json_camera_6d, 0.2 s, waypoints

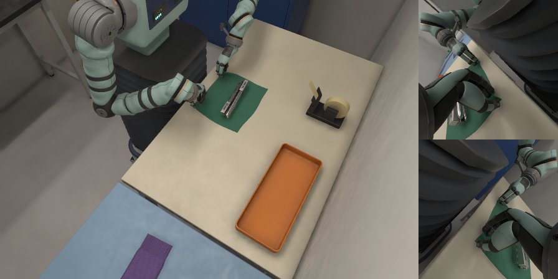R -45 -138 1107, 1 52 85, 58 -70 42, 20, tips 12 22 105, 18 55 106, 4 53 106. L 54 -267 1186, 1 53 85, 52 -72 45, 17, tips 13 -22 105, 18 -55 106, 4 -50 105. Base. Camera 883, -1 -52 -85
{"right": {"position": [-0.045, -0.138, 1.107], "rotation": [-0.817, -0.488, 0.307, 0.577, -0.700, 0.420], "gripper": 0.020, "thumb": [0.012, 0.022, 0.105], "index": [0.018, 0.055, 0.106], "middle": [0.004, 0.053, 0.106]}, "left": {"position": [0.054, -0.267, 1.186], "rotation": [-0.853, -0.439, 0.282, 0.522, -0.723, 0.452], "gripper": 0.017, "thumb": [0.013, -0.022, 0.105], "index": [0.018, -0.055, 0.106], "middle": [0.004, -0.050, 0.105]}, "base": [0.000, 0.000, 0.000]}

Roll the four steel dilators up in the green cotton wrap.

{"right": {"position": [-0.043, -0.137, 1.110], "rotation": [-0.817, -0.488, 0.307, 0.577, -0.698, 0.424], "gripper": 0.009, "thumb": [0.012, 0.028, 0.104], "index": [0.018, 0.048, 0.105], "middle": [0.004, 0.047, 0.105]}, "left": {"position": [0.054, -0.265, 1.187], "rotation": [-0.853, -0.439, 0.283, 0.522, -0.726, 0.448], "gripper": 0.007, "thumb": [0.013, -0.028, 0.105], "index": [0.018, -0.049, 0.105], "middle": [0.004, -0.045, 0.105]}, "base": [0.000, 0.000, 0.000]}
